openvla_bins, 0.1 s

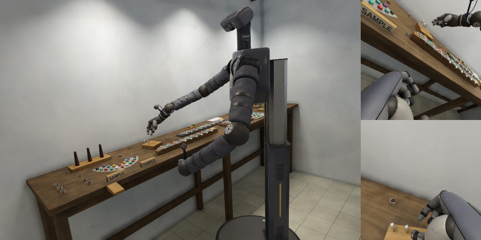R -212 92 1648, -27 95 -16, -73 -9 68, 8, tips 15 30 124, 15 63 125, 7 43 74, -10 40 66, -21 39 60. L 70 227 1296, 65 2 76, 76 -15 -64, 28, tips 16 -17 107, 17 -77 108, 6 -44 74, -10 -40 66, -21 -39 60. Base. Camera 521, -9 -97 -22

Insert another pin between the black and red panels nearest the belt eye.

126 131 126 129 128 127 23 128 128 128 128 128 128 128 128 128 128 128 128 128 128 128 128 128 128 128 128 128 75 128 128 128 128 128 128 128 128 128 128 128 128 128 128 128 128 128 128
